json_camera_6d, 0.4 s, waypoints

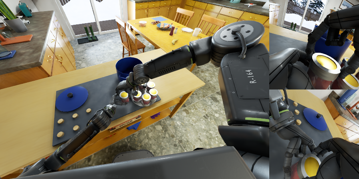R -63 33 557, 2 63 77, -96 -21 20, 49, tips 13 9 104, 20 70 105, 5 71 105, -9 36 47, -18 35 43. L -66 58 592, 76 -8 64, 52 67 -53, 62, tips 12 -2 104, 20 -77 105, 5 -76 106, -8 -33 52, -18 -33 47. Base. Camera 584, 0 -62 -79
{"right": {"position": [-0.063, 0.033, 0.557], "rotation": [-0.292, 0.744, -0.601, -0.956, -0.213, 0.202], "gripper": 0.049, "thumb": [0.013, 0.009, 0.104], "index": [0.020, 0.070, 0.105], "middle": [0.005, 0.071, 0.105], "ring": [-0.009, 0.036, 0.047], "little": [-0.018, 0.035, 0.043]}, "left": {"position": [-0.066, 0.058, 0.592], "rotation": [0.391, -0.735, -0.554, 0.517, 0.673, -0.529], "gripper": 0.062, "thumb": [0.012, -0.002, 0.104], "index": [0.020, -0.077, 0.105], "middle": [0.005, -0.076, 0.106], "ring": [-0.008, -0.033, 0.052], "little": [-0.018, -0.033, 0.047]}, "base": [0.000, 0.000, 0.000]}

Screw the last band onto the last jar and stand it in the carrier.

{"right": {"position": [-0.065, 0.027, 0.555], "rotation": [0.260, 0.755, -0.602, -0.966, 0.203, -0.163], "gripper": 0.034, "thumb": [0.017, 0.049, 0.091], "index": [0.018, 0.049, 0.102], "middle": [0.005, 0.049, 0.099], "ring": [-0.009, 0.035, 0.047], "little": [-0.018, 0.034, 0.044]}, "left": {"position": [-0.069, 0.057, 0.593], "rotation": [0.447, -0.625, -0.640, 0.209, 0.769, -0.605], "gripper": 0.056, "thumb": [0.012, -0.006, 0.104], "index": [0.020, -0.073, 0.105], "middle": [0.005, -0.072, 0.106], "ring": [-0.008, -0.034, 0.056], "little": [-0.018, -0.033, 0.051]}, "base": [0.000, 0.000, 0.000]}
